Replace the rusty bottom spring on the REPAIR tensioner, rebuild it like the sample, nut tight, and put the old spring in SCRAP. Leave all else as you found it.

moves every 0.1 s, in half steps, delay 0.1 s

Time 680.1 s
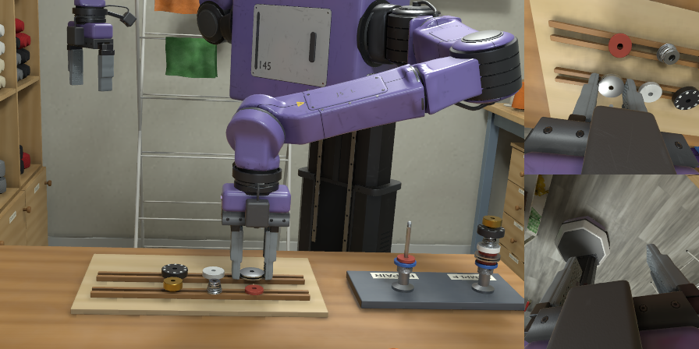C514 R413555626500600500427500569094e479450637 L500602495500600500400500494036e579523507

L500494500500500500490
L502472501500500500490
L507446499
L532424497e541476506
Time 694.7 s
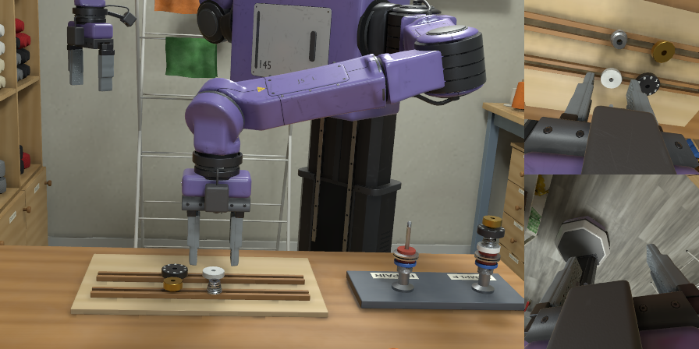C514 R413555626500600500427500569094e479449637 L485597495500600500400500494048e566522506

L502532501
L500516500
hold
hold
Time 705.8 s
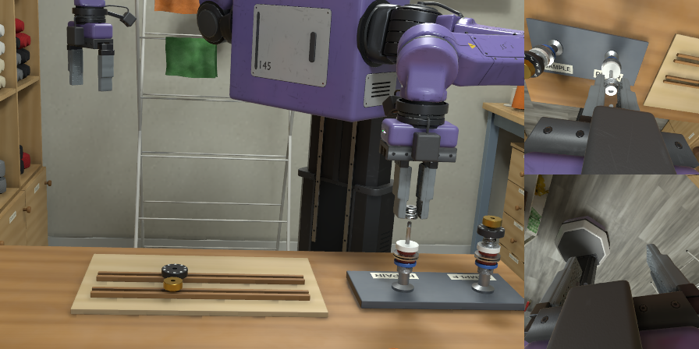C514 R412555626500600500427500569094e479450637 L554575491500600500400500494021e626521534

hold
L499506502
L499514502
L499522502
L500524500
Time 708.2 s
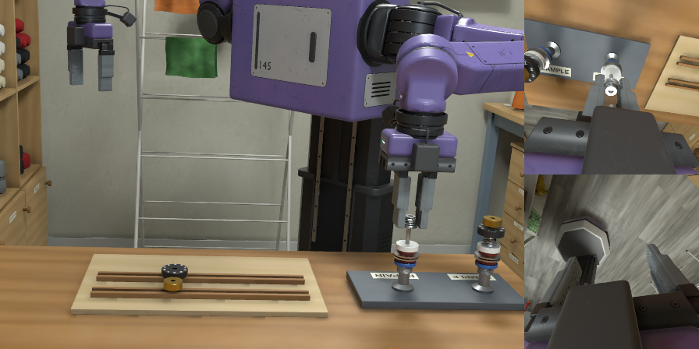C514 R413555626500600500427500569094e479450637 L554579491500600500400500494021e626521534

L500506500
L500506500
hold
hold
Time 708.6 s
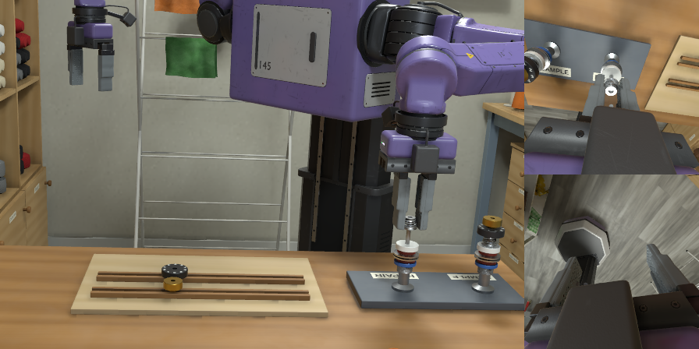C514 R413555626500600500427500569094e479450637 L554580491500600500400500494021e626521534

hold
L500516500
L500530500
L500534500
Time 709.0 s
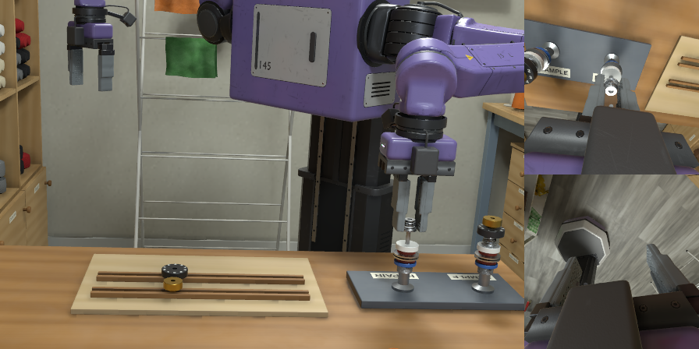C514 R413555626500600500427500569094e479450637 L554581491500600500400500494021e626521534

L500524500
L500514500
hold
hold
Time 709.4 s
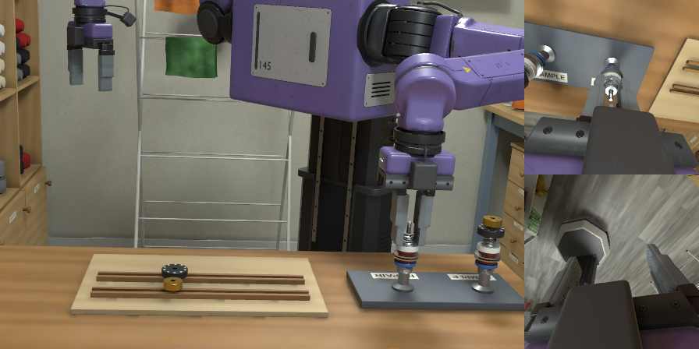C514 R413555626500600500427500569094e479450637 L554585491500600500400500494021e626521534

hold
L500500500500500500527
hold
hold
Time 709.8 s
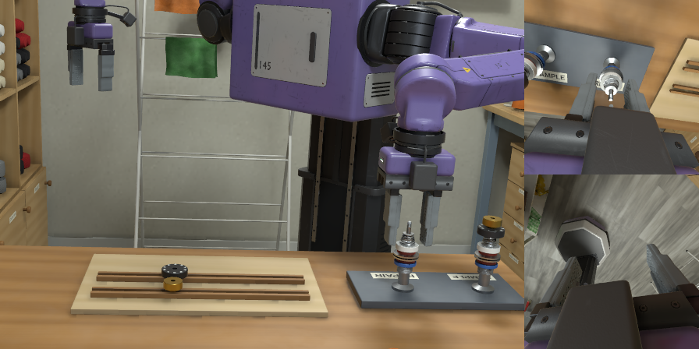C514 R413555626500600500427500569094e479450637 L554585491500600500400500494048e626521534

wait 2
L500498500
L500494500
L500480500
L500464500
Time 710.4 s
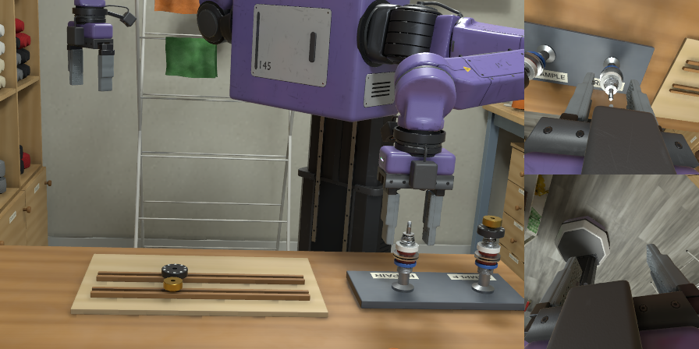C514 R413555626500600500427500569094e479450637 L554585491500600500400500494048e626521534

L500446500
L493438501
L464444501
L428462502
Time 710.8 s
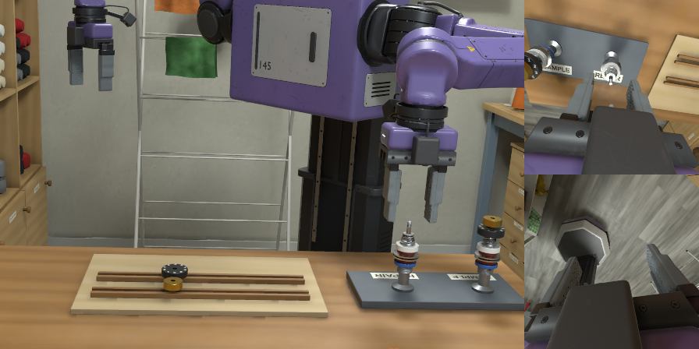C514 R413555626500600500427500569094e479450637 L554575491500600500400500494048e626521534

L395490502
L377516504
L369532505
L369536505e395490428
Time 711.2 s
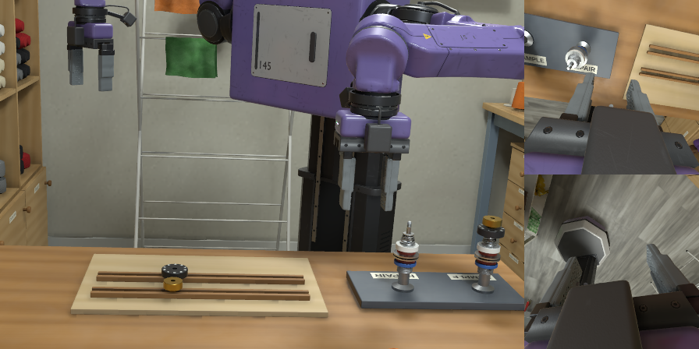C514 R413555626500600500427500569094e479450637 L538573491500600500400500494048e616517523

L369536505
L369538507
L367538506
L368536504
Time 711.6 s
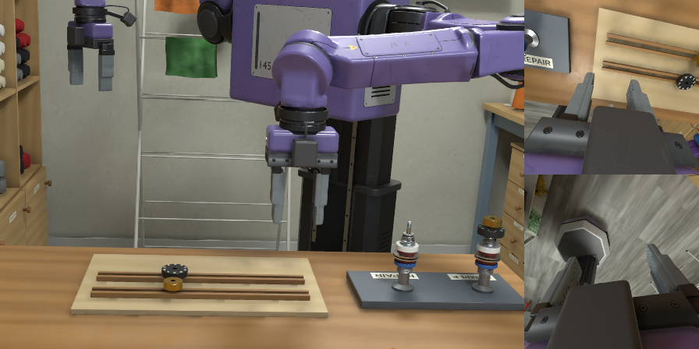C514 R413555626500600500427500569094e479450637 L512581492501600500400501494048e595516511

L368536504e372512477
L369536505e374518487
L369538505e374524500
L377540502e379524509
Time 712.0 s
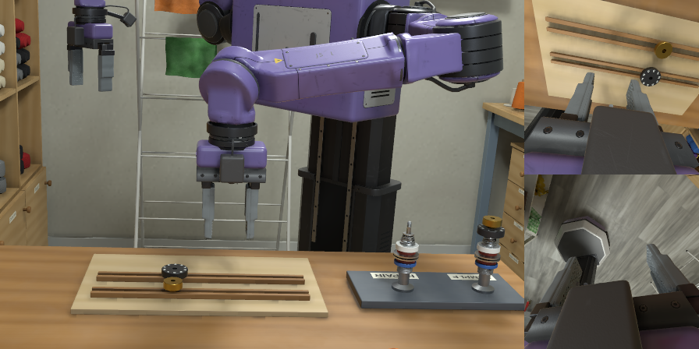C514 R413555626500600500427500569094e479450637 L488587493501600500400501494048e572517506

L408550503e405528513
L442554501e437530512
L476540500
L493520497
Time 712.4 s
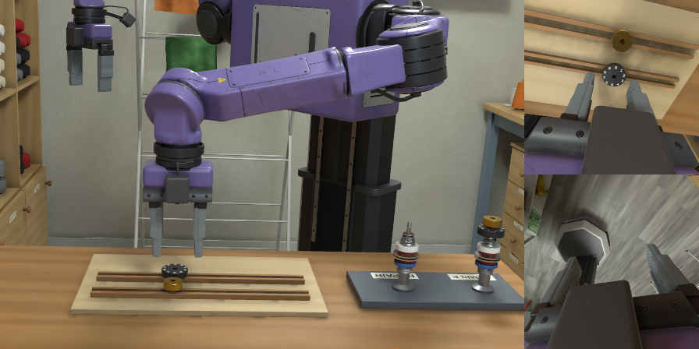C514 R412555626500600500427500569094e479450637 L472596494501600500400501494048e553522508

hold
hold
hold
L500520500
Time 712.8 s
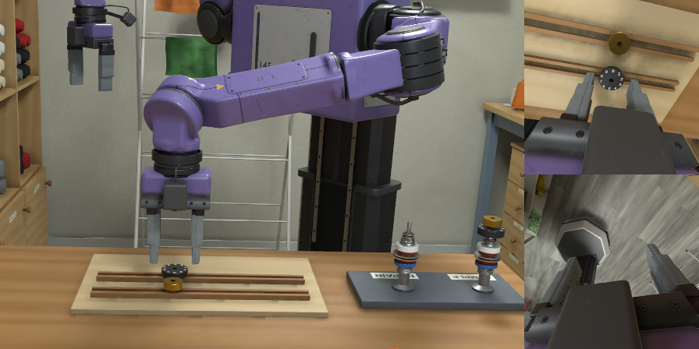C514 R413555626500600500427500569094e479450637 L472597493500600500400500494048e552523508

L500536500
L502534501
hold
hold
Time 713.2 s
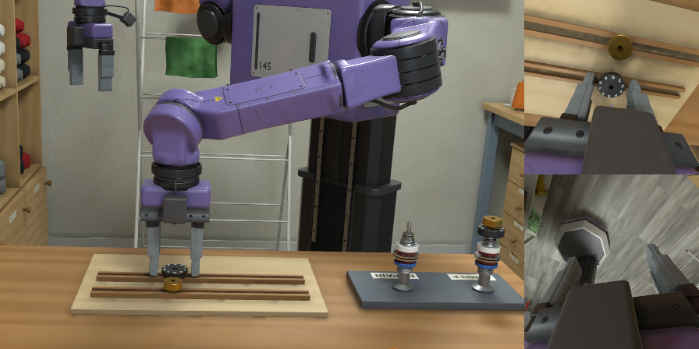C514 R413555626500600500427500569094e479450637 L472602493500600500400500494048e551525509

hold
L500500500500500500460
L500500500500500500460
L500500500500500500463
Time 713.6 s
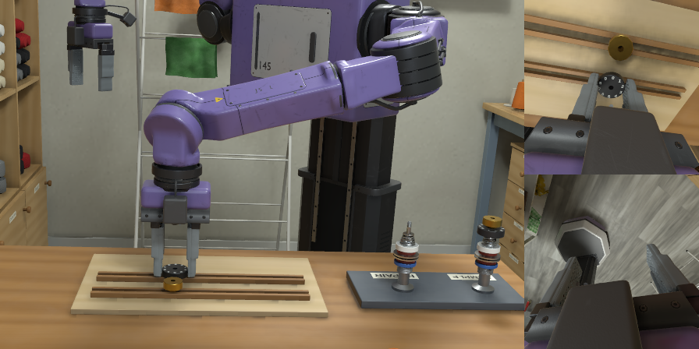C514 R413555626500600500427500569094e479450637 L472602493500600500400500494037e551525508

hold
L500496500
L502472501
L509444500
L538426498e550470488
